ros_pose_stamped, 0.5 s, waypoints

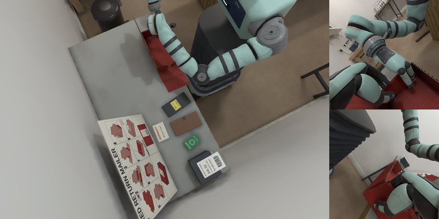R 410 -151 829, 16 15 -97, -7 99 14, 4, tips 13 24 104, 18 40 104, 3 40 104. L 454 -139 888, 0 0 -100, 2 100 0, 16, tips 13 -25 105, 17 -53 105, 4 -53 105. Base. Camera 660 413 1772, -8 -16 -98, -90 44 0
right_pose: {position: {x: 0.4099, y: -0.1514, z: 0.8287}, orientation: {x: -0.029, y: 0.993, z: 0.074, w: 0.084}}
right_gripper: {position: 0.0035}
right_thumb: {thumb_x: 0.0134, thumb_y: 0.0240, thumb_z: 0.1035}
right_index: {index_x: 0.0181, index_y: 0.0404, index_z: 0.1043}
right_middle: {middle_x: 0.0030, middle_y: 0.0398, middle_z: 0.1037}
left_pose: {position: {x: 0.4544, y: -0.1392, z: 0.8884}, orientation: {x: -0.010, y: -1.000, z: 0.001, w: 0.002}}
left_gripper: {position: 0.0159}
left_thumb: {thumb_x: 0.0129, thumb_y: -0.0247, thumb_z: 0.1046}
left_index: {index_x: 0.0174, index_y: -0.0532, index_z: 0.1050}
left_middle: {middle_x: 0.0036, middle_y: -0.0532, middle_z: 0.1054}
base: {forward: 0.0000, left: 0.0000, turn_left: 0.000}

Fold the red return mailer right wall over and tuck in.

right_pose: {position: {x: 0.4101, y: -0.1514, z: 0.8281}, orientation: {x: -0.030, y: 0.993, z: 0.075, w: 0.084}}
right_gripper: {position: 0.0000}
right_thumb: {thumb_x: 0.0136, thumb_y: 0.0481, thumb_z: 0.0936}
right_index: {index_x: 0.0157, index_y: 0.0250, index_z: 0.0953}
right_middle: {middle_x: 0.0045, middle_y: 0.0312, middle_z: 0.0983}
left_pose: {position: {x: 0.4561, y: -0.1418, z: 0.8740}, orientation: {x: -0.020, y: -1.000, z: 0.001, w: 0.002}}
left_gripper: {position: 0.0161}
left_thumb: {thumb_x: 0.0130, thumb_y: -0.0247, thumb_z: 0.1046}
left_index: {index_x: 0.0174, index_y: -0.0532, index_z: 0.1055}
left_middle: {middle_x: 0.0036, middle_y: -0.0533, middle_z: 0.1054}
